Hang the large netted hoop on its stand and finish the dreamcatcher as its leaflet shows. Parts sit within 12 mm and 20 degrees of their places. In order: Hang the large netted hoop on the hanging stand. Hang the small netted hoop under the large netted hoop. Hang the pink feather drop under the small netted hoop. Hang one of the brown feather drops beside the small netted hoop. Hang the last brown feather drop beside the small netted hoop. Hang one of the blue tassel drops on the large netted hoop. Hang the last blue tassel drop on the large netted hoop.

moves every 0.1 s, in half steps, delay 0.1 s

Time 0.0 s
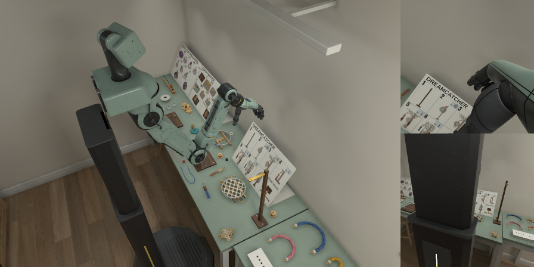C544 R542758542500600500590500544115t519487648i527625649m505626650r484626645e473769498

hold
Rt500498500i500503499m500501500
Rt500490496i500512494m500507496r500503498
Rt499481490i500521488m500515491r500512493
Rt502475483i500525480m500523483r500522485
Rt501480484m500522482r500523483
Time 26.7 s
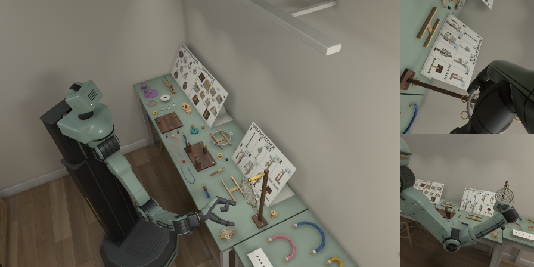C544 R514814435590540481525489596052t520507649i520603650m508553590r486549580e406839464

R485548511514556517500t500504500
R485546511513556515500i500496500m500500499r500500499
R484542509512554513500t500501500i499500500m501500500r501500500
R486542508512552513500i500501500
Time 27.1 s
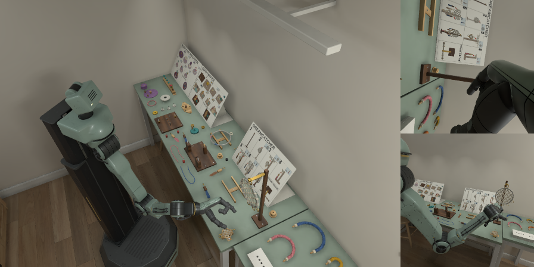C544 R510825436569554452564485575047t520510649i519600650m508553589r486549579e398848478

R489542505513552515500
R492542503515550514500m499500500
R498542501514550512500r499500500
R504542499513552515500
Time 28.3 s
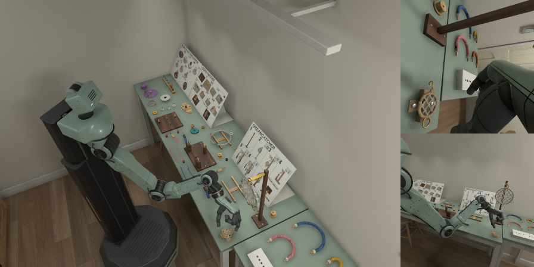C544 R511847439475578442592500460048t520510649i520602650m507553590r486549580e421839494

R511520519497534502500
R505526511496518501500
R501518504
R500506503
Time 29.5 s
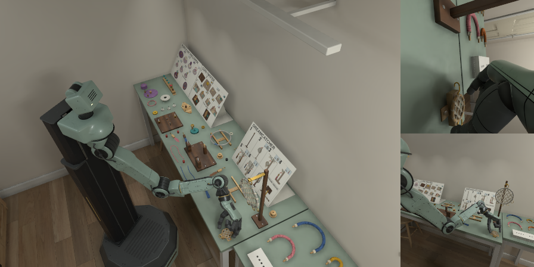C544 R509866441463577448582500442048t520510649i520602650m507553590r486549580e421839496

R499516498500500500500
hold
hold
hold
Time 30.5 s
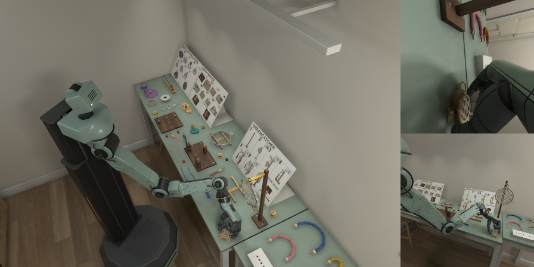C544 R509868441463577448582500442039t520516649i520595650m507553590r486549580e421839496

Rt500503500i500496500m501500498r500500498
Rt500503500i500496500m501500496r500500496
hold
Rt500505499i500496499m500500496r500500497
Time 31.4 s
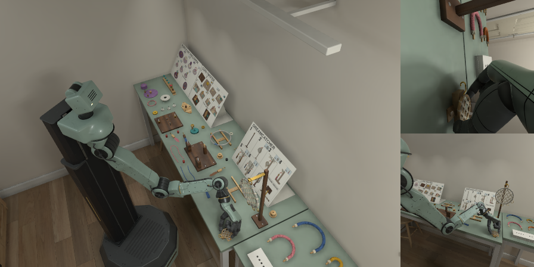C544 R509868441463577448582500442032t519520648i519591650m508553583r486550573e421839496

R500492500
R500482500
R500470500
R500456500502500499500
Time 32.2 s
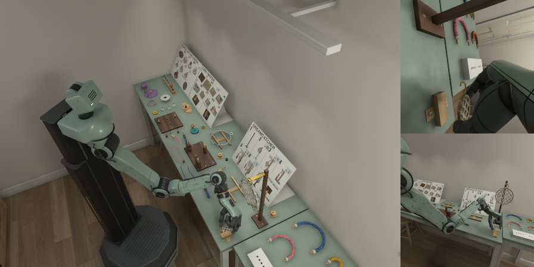C544 R510852440473583451582493443032t519520648i520591650m508553583r486550573e420840494

R501462492517494448500
R501464494517496446500
R499462496517496446500
R499458496517496446500
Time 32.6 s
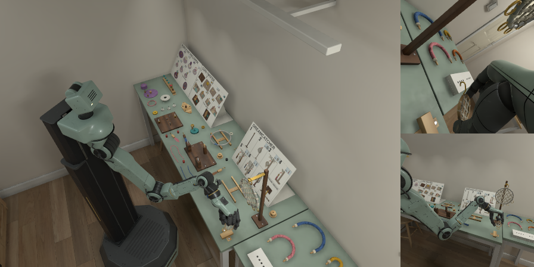C544 R512844439505592460578472444032t519520648i520591650m508553583r486550573e412844492

R502460496521496448500
R504466495525496450500
R505470494528496450500
R504472495531494451500
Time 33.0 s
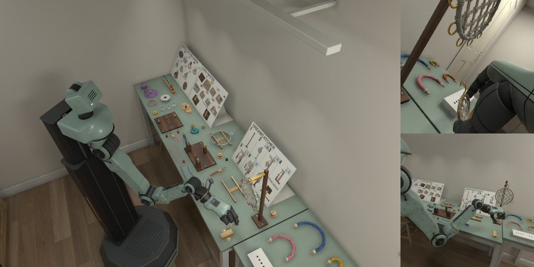C544 R515834439546586478562451439032t519520648i520591650m508553583r486550573e399850490

R503472498532492452500
R507470500533494454500
R521470505532496459500
R534474513527496466500
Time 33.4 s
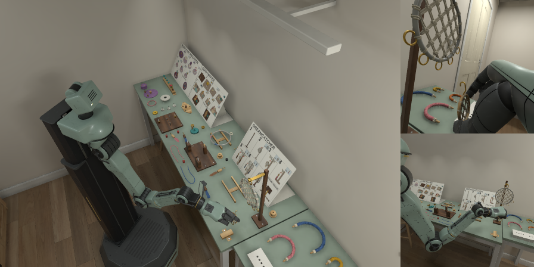C544 R517827440574567500547448428032t519520648i520591650m508553583r486550573e393852490

R538484515516498478500
R531492515506500491500
R517496510
R505500504
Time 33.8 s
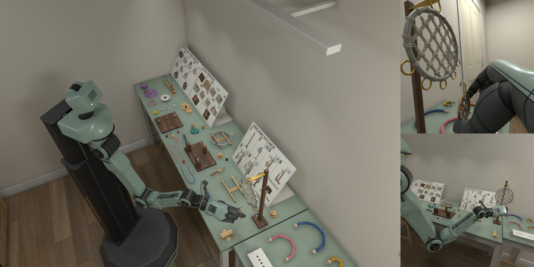C544 R525823443582556508541450424032t519520648i520591650m508553583r486550573e395851489

hold
hold
R514504509502500499500
R530506521503500498500
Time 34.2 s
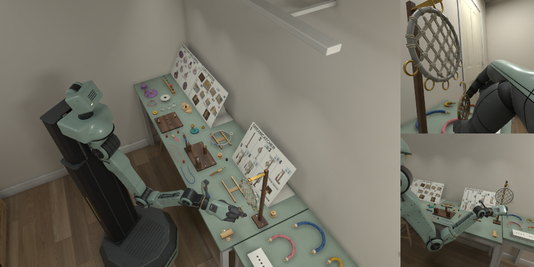C544 R526823444583556508541450424032t519520648i520591650m508553583r486550573e396851490

R534504520
R529500516
R523500511
R517500510
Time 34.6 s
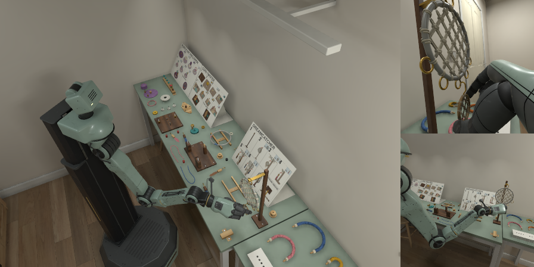C544 R533824448583555509541451423032t519520648i520591650m508553583r486550573e400850490

R509504506
R504508502
R500510500
R499508498
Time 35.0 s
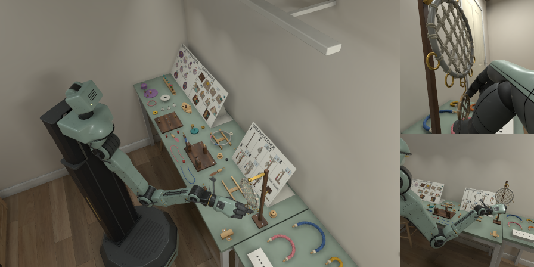C544 R534825449583555509541451423032t519520648i520591650m508553583r486550573e400850490

R499506498
hold
hold
hold
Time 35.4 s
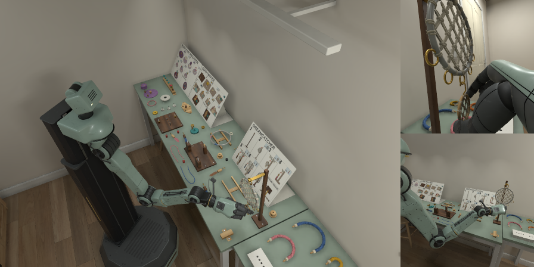C544 R534826449583555509541451423032t519520648i520591650m508553583r486550573e400850490

R500502500t500502500i500498500
R500504500t501500500i500499500
R497502500t500499500i500501500
R496502498
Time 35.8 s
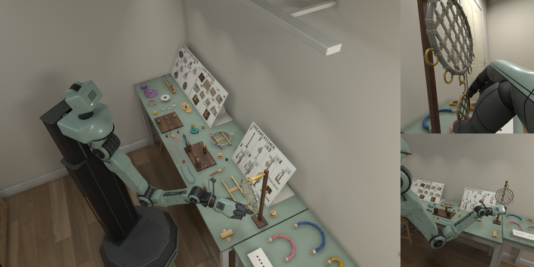C544 R534827449583555509541451423034t520520648i520592650m508553583r486550573e399850491

R492500496t499499500i500501500
R488500494t500498500i500501500
R477498489t500495500i500505500
R468498486t500492500i500509500m500500503r500499503
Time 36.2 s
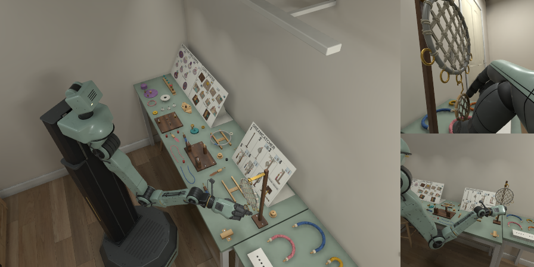C544 R532827447583555509541451423036t519518648i520593650m508553583r486550573e398850491

R467498485m500500505r500499505
R473498487m500500505
R485500493m500500504r500500503
hold
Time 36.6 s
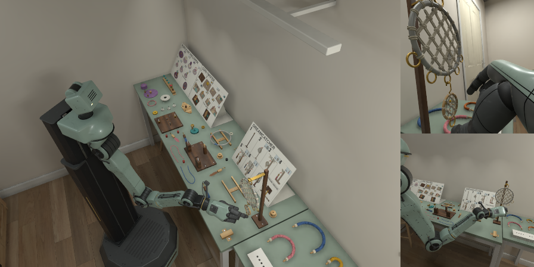C544 R525826444583555509541451423047t519511648i520601650m508553588r486549578e393852491

hold
hold
hold
R482500506500498500500t500503500i500499500
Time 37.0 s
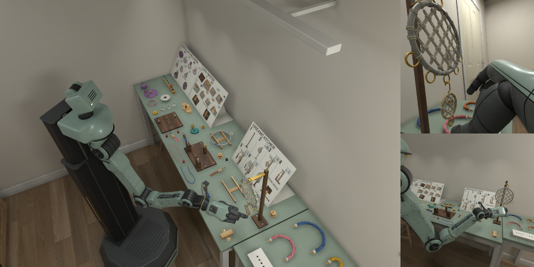C544 R525826444583555509541451423047t519511648i520602650m508553589r486549579e393852491

R464500516498496501500t500507500i500495500
R451502548495494504500t500510500i500492500
R446502583494490505500t500511500i500490500
R449502603495486506500t500511500i500490500
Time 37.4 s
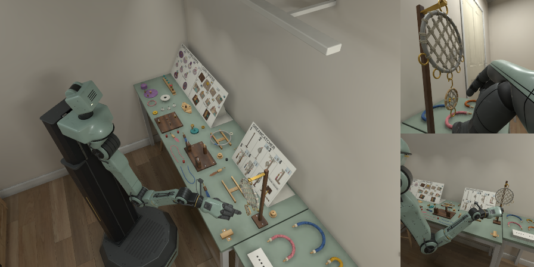C544 R517827452582557510544450426036t519519648i520595650m508553589r486549579e387854493

R454502614493484507500t500509500i500489500
R458500616491482509500t500504500i500497500
R461500617491482509500i500495499m500500499r500500499
R462500619491480509500t500498500i500498500m499500500r500500501
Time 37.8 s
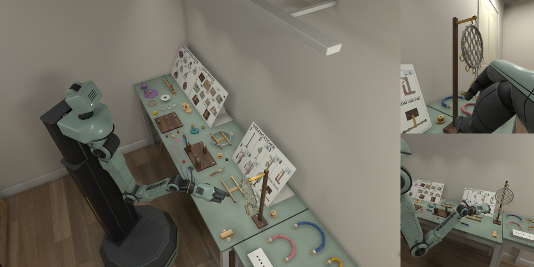C544 R505827480576563516556448436022t519528648i520585650m508553589r486549579e373857502

R463500620491480509500t500502500i500495500
R464500617491480509500t500504500m500500501
R464502617491478509500
R463502620490476510500i500496499m500500499r500500499
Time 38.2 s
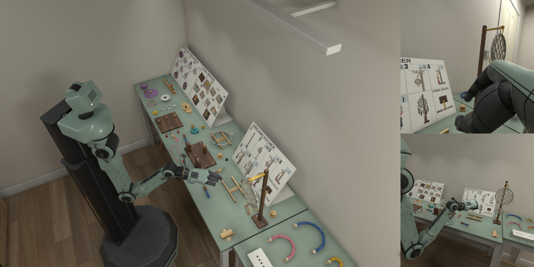C544 R498827503571568521566447446017t519530649i520581650m508552589r486549580e367857504

R462504621489476508500t500500501i500499500m500500501r501500500
R461504617489478508500t500501500i500498500m499500500
R458504616489478508500i500501500m500500501
R455504616489476508500i500501500
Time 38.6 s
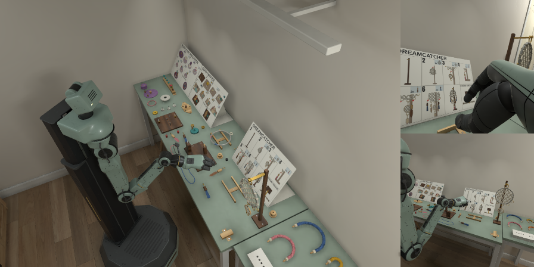C544 R488828532562574525577447464014t520532649i520579650m508552589r487549580e364857504

R453506616489476508500
R450508615489478508500r499500500
R447508615489478508500
R443508613490478510500
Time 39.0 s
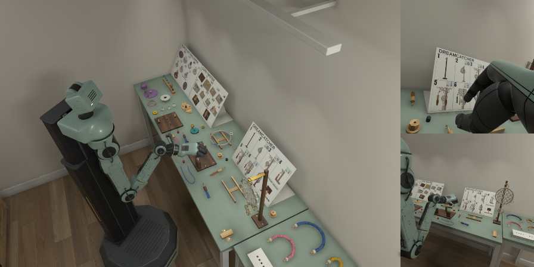C544 R478830553555579526584449480015t520532649i520580650m508552590r487549580e365857505

R441512609488478511500
R437514607488478511500
R434514607487478512500
R433516605485478513500
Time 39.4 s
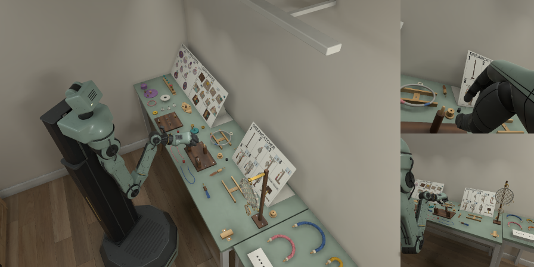C544 R462833580544586526589455500015t520532649i520580650m508552590r486549580e370857512

R432520604486478515500
R429522603484478519500
R428524601481478521500
R429528600479478525500
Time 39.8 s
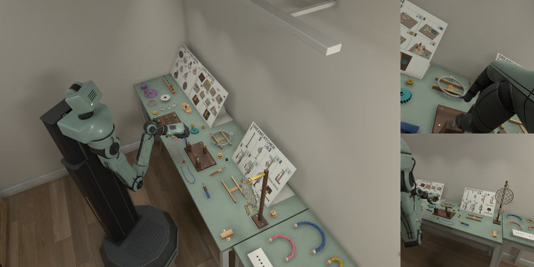C544 R446838602529594520592467519015t520532649i520580650m508552590r486549580e374854525

R431532599477478529500
R437538590473478532500
R448544575475480530500
R468544548484486522500
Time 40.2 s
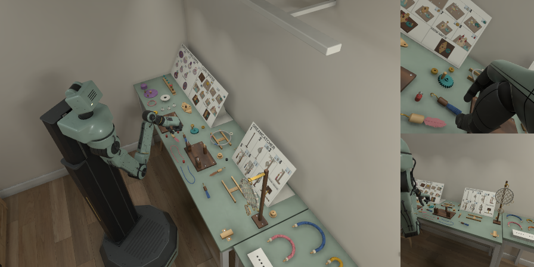C544 R431847620507600504593492537015t520532649i520580650m508552590r486549580e378849542

R487538519493492510500
R496520505
R498506501501500502500
hold
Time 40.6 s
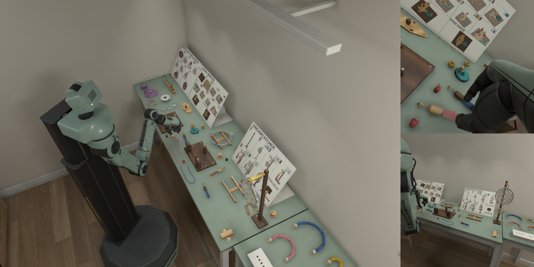C544 R429852622502600500592498540015t520532649i520580650m508552590r486549580e378848543

R500500500
R500502503
R492520516500496500500
R481540531500492500500
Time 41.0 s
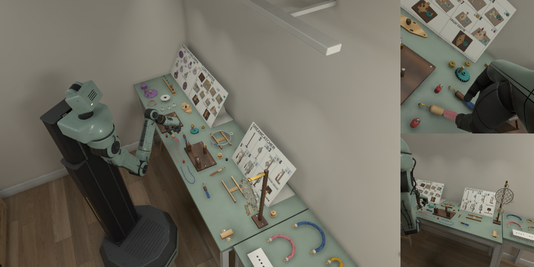C544 R429854624502600501591498541015t520532649i520580650m508552590r486549580e378848542

R480550537500492500500
R482548533500494500500
R487540519
R495532506503498500500
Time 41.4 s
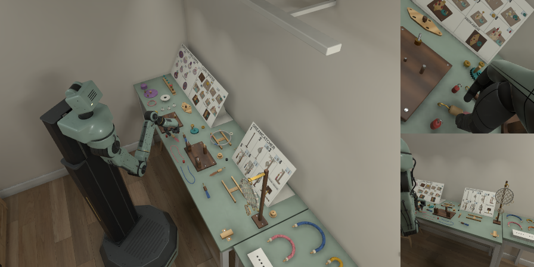C544 R425864631501600500589499545015t520532649i520580650m508552590r486549580e376849542

R500526503
R501522502
R500514500
hold
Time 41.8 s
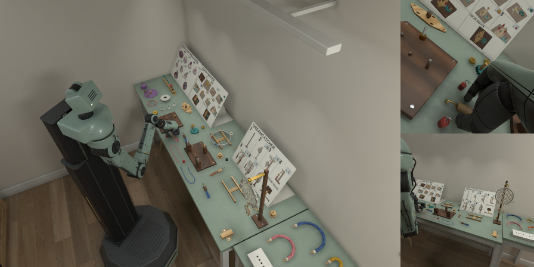C544 R425869631501600501589499546015t520532649i520580650m508552590r486549580e375850539

hold
R499500498t500501500i500499500
Rt500505500i500496500
hold
Rt500504500i501495500
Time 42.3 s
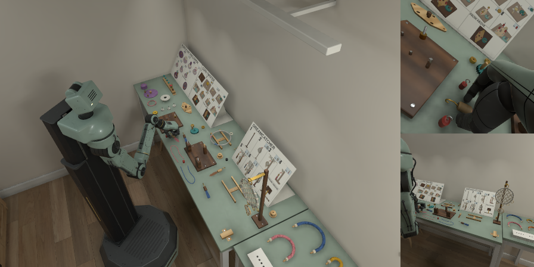C544 R424869631501600501589498546010t520536649i521577650m508552590r486549580e375850539

Rt500504500i501495500
hold
Rt500504500i500495500
Rt500501499i500498499
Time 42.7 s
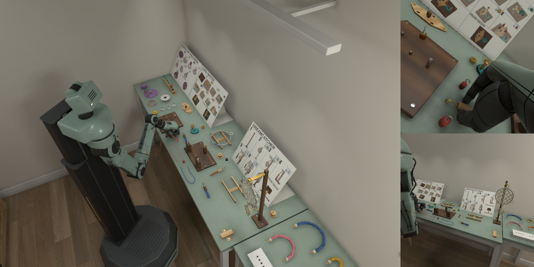C544 R424869631501600501589498546005t520539649i521573650m508552590r486549580e375850539

Rt500504498i500495498m500500497r500500497
Rm500499496r500500496
Rt500505499
Rm500500496r500500497
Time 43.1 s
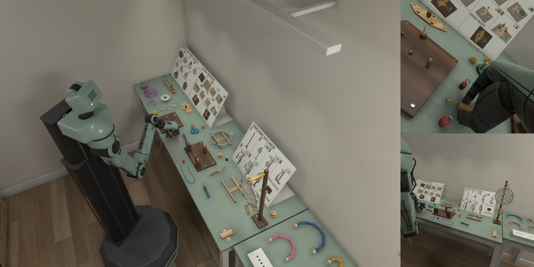C544 R424869631501600501589498546004t520539648i521572650m508552587r486549577e375850539

Rm500500496r500500497
Rm500500496r500500497
Rm500500497r500501497
hold
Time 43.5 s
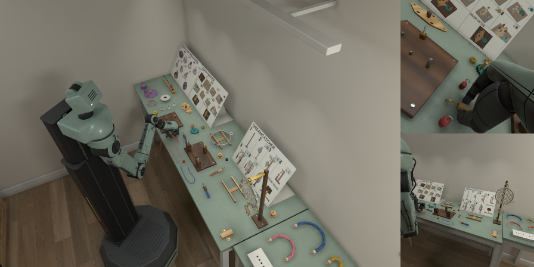C544 R424869631501600501589498546004t520539648i521572650m508552582r486549573e375850539

hold
Rm500501499
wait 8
R499492498
R499484498
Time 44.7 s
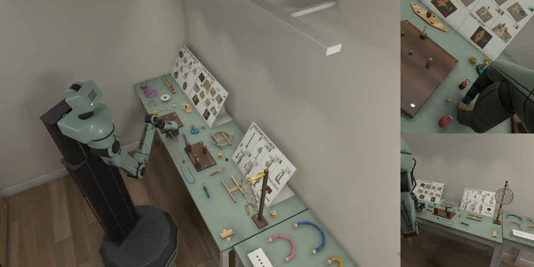C544 R424869631501600501589498545004t520539648i521572650m508553580r486550572e375850539

R500470500
R503456500
R510434497507500503500
R523416491515500504500
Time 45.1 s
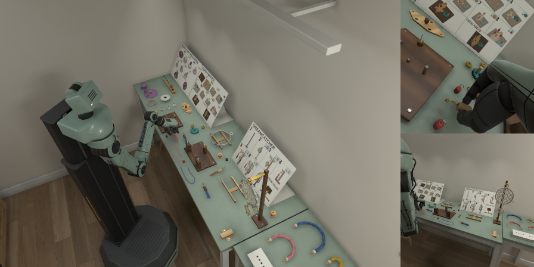C544 R425859631501600503589498545004t520539648i521572650m508553580r486550571e377849542

R547410473527502507500
R567414456537504508500
R577426439541506505500
R577436429538508502500
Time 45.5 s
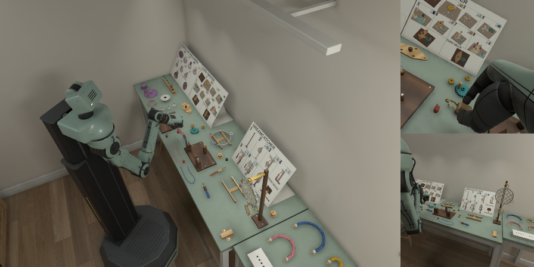C544 R438840623497596529590491542004t520539648i521572650m508553580r486550571e383849537

R574444422534512500500
R571452414530514498500
R569460408526516496500
R567466405521518495500
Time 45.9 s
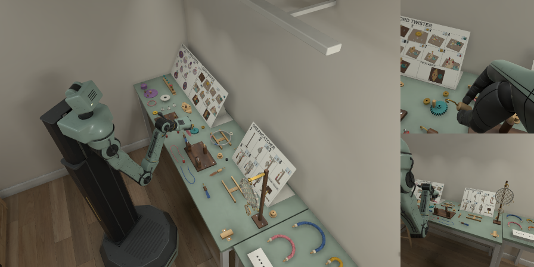C544 R454828605502586551594481529004t520539648i521572650m508553580r486550571e386852525

R562470401517520493500
R561472400516520491500
R558478396514522492500
R556482396513522493500
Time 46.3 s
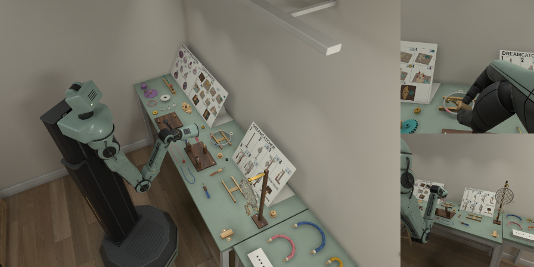C544 R469822583515579560595473512004t520539648i521572650m508553580r486550571e385854515

R552486394513524493500
R552488394513524493500
R550492392513524493500
R549494391513526493500
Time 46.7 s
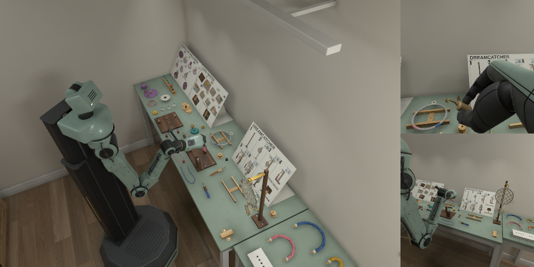C544 R481819560529571564595468493004t520539648i521572650m508553580r486550571e382855508

R546500390514526495500
R546502390515526497500
R548508392518526497500
R548512392518524497500
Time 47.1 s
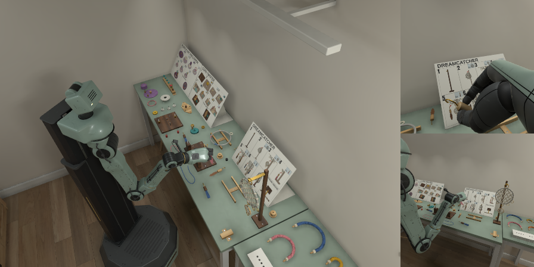C544 R491818535543562566590468471004t520539648i521572650m508553580r486550571e379856504

R546516390520524498500
R546520390522526496500
R546524390526526496500
R542526391529524496500
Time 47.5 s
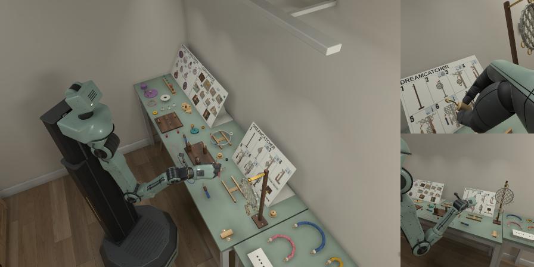C544 R501821514554551566584472453004t520539648i521572650m508553580r486550571e377856501

R541530389529524496500
R538532389529526496500
R534534389529526496500
R529538390531526495500
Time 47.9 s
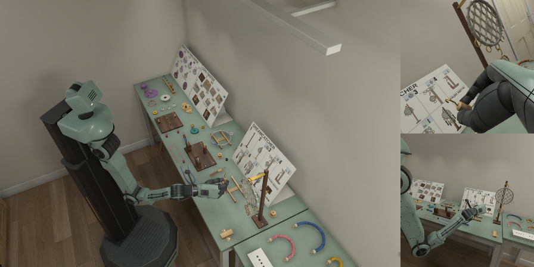C544 R511827486569532565572484432004t520539648i521572650m508553580r486550571e378856498

R525540391531526495500
R522544390531526495500
R520546392531528495500
R520548394531528495500
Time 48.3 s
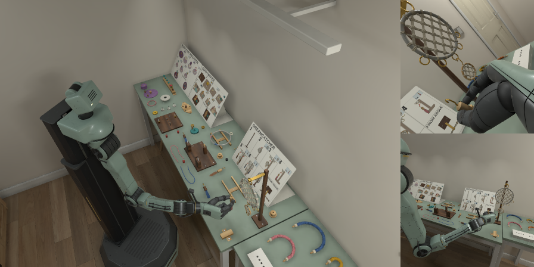C544 R516835461581514557557500418004t520539648i521572650m508553580r486550571e380855494

R523550405529528496500
R526548420526526496500
R529534452518518497500
R530520483510510500500
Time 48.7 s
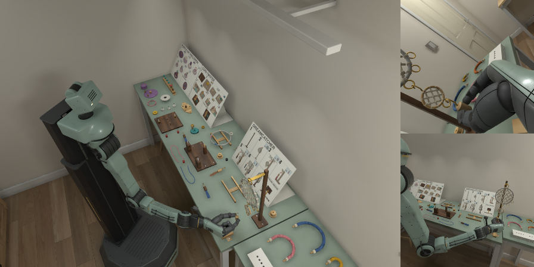C544 R521844443590501544543514411004t520539648i521572650m508553580r486550571e384854491

R522508499
hold
R501502502
hold
